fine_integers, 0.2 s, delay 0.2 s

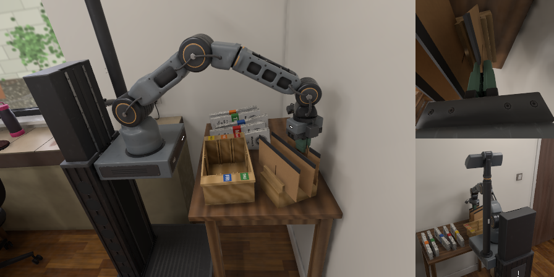R 635 -71 176, 1 0 -100, 92 40 1, 3. Base. Camera 437 -743 606, -15 86 -49, 99 10 -12
63504,-7143,17638,17238,26200,115,253,0,0,0

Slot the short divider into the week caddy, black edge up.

63315,-7073,22321,17233,26206,104,0,0,0,-2
